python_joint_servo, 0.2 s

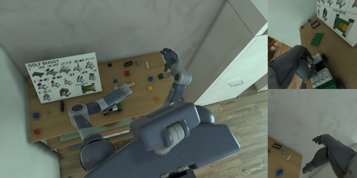R joints -15 28 38 123 3 -82 -23, 521 -300 332, 49 -10 -87, 86 -9 50, 96, tips 15 -12 123, 21 106 124, 4 106 125, -13 107 122, -28 104 102. L joints 5 60 -95 68 49 -109 157, 450 91 52, 0 0 -100, -1 -100 0, 5, tips 17 -32 107, 19 -61 107, 6 -44 74, -10 -40 65, -22 -39 59. Torso joints 618. Base. Camera -48 186 1268, 42 -23 -88, -34 -94 9
right.servo_j([-0.267, 0.497, 0.658, 2.152, 0.047, -1.425, -0.401])
right.gripper.move(0.096)
right.move_thumb(0.015, -0.012, 0.123)
right.move_index(0.021, 0.106, 0.124)
right.move_middle(0.004, 0.106, 0.125)
right.move_ring(-0.013, 0.107, 0.122)
right.move_little(-0.028, 0.104, 0.102)
left.servo_j([0.092, 1.046, -1.665, 1.186, 0.853, -1.905, 2.739])
left.gripper.move(0.005)
left.move_thumb(0.017, -0.032, 0.107)
left.move_index(0.019, -0.061, 0.107)
left.move_middle(0.006, -0.044, 0.074)
left.move_ring(-0.010, -0.040, 0.065)
left.move_little(-0.022, -0.039, 0.059)
torso.move(0.618)
base.move(0.000, 0.000, 0.000)

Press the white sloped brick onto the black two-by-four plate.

right.servo_j([-0.267, 0.498, 0.657, 2.151, 0.046, -1.426, -0.401])
left.servo_j([0.085, 1.035, -1.667, 1.166, 0.848, -1.890, 2.736])
left.gripper.move(0.006)
left.move_index(0.018, -0.062, 0.108)
left.move_ring(-0.010, -0.040, 0.066)
left.move_little(-0.021, -0.039, 0.059)
